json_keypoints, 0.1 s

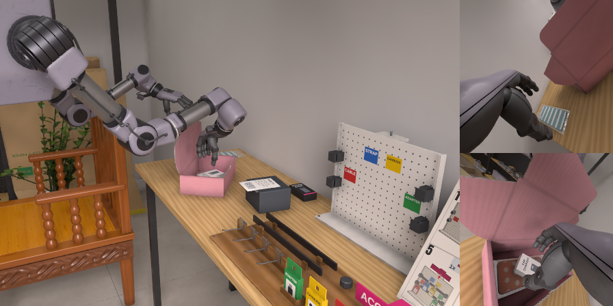R 565 -95 116, -2 11 -99, 4 99 11, 60, tips 15 9 124, 24 83 125, 5 84 125, -14 85 122, -36 84 110. L 652 224 190, 33 -18 -93, -51 79 -33, 80, tips 15 1 125, 25 -94 125, 5 -95 125, -15 -95 122, -38 -93 108. Base. Camera -215 -1241 588, 58 75 -31, 79 -61 0
{"right": {"points": [567.9, -108.2, 234.8, 563.8, -134.5, 111.2, 567.1, -55.4, 119.9], "thumb": [15.4, 9.2, 124.0], "index": [23.8, 83.4, 125.2], "middle": [5.0, 84.4, 124.9], "ring": [-14.2, 84.9, 121.8], "little": [-35.9, 84.3, 109.5]}, "left": {"points": [611.9, 245.4, 301.7, 626.2, 263.6, 173.7, 676.9, 184.1, 207.2], "thumb": [14.9, 0.8, 124.6], "index": [24.8, -94.0, 125.3], "middle": [5.0, -94.5, 125.4], "ring": [-15.1, -94.7, 121.7], "little": [-37.7, -93.0, 107.6]}, "base": [0.0, 0.0, 0.000]}

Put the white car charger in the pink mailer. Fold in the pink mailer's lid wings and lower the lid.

{"right": {"points": [544.2, -161.2, 236.6, 535.0, -167.7, 111.9, 546.3, -98.9, 128.0], "thumb": [15.4, 14.3, 124.0], "index": [22.8, 78.4, 125.2], "middle": [5.0, 79.4, 124.9], "ring": [-14.2, 79.9, 121.8], "little": [-34.9, 80.3, 109.5]}, "left": {"points": [642.7, 225.7, 261.7, 651.8, 230.7, 132.1, 702.0, 153.7, 171.1], "thumb": [14.9, 1.3, 124.5], "index": [24.4, -94.1, 125.3], "middle": [5.0, -94.3, 125.4], "ring": [-15.3, -94.5, 121.7], "little": [-37.6, -93.1, 107.8]}, "base": [0.0, -0.1, 0.000]}
